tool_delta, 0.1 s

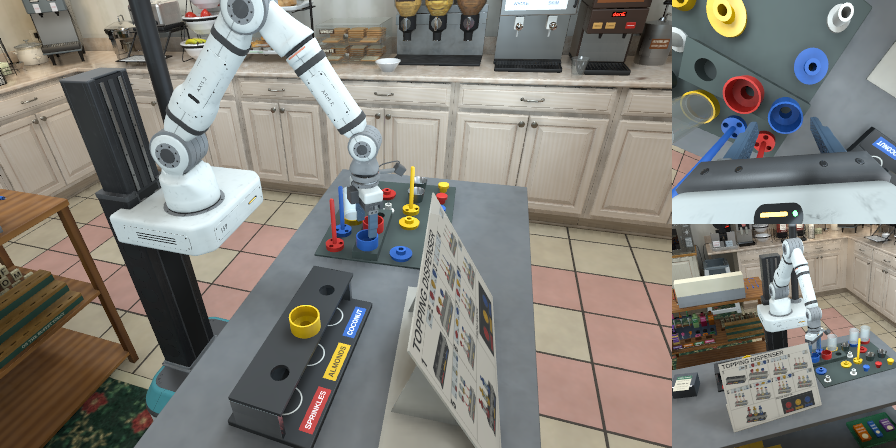R 45 594 917, 0 100 1, 31 1 -95, 74. Base. Camera 690, -3 54 84, 100 6 0

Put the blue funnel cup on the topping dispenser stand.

R500501511 B500500500
